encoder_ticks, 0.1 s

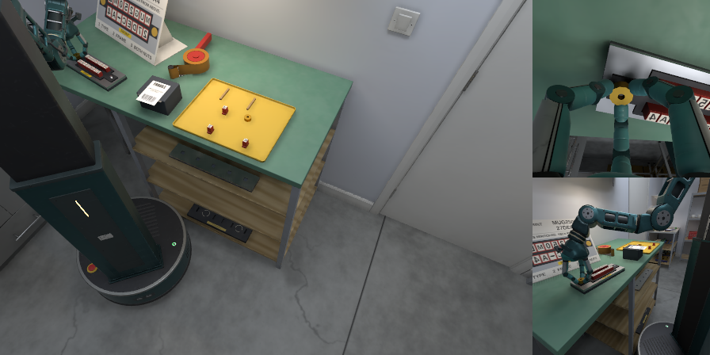R joints 8 20 80 20 -66 148, 551 -29 939, -1 0 -100, -93 -37 1, 22, tips 0 -19 151, 17 10 151, -17 10 151. Torso joints 836. Base. Camera -836 -336 1836, 52 -22 -82, -33 -94 5
2136,2272,2959,2276,1300,3733,22,0,-19,151,17,10,151,-17,10,151,836,0,0,2048

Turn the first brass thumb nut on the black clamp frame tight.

2109,2255,2984,2144,1352,3952,7,0,-6,145,1,1,142,0,1,142,836,0,0,2048
